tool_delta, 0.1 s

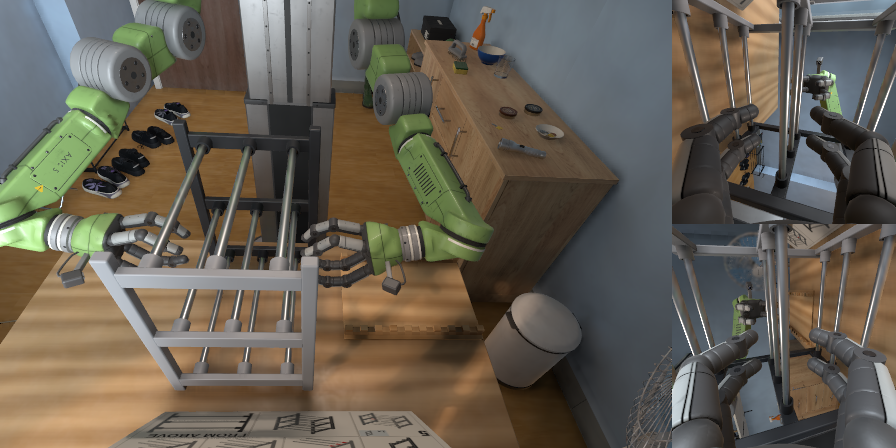R -239 475 389, 97 25 0, -25 97 0, 53, tips 18 -34 147, 18 35 147, -18 35 147, -18 -34 147. L -7 475 394, -97 26 -3, -26 -97 -1, 53, tips 18 35 146, 18 -35 146, -18 -35 146, -18 34 146. Base. Camera 666, 4 70 71, 100 -6 0

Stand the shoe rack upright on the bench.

R491501462500507502501t500500500i500501500m500501500r500499500 L491499463500506498501t500500500i500499500m500499500r500501500 B500500500
